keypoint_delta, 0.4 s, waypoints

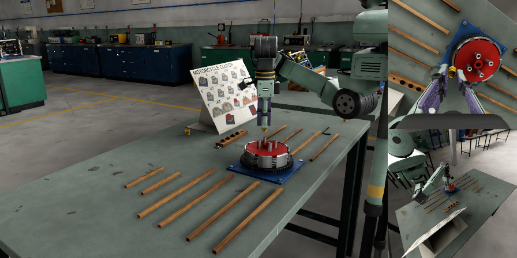R 223 336 1063, 0 100 1, -16 1 -99, 18. Base. Camera 468, -1 31 95, 100 4 0

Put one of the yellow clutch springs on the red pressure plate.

R494490457490500489509499505 B500500500
